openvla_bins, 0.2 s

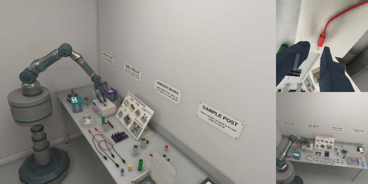R -344 94 1762, 29 91 31, 72 -42 56, 25. Base. Camera 1920, 8 -89 -45

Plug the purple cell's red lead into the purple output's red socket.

129 138 138 128 129 129 71 128 128 128
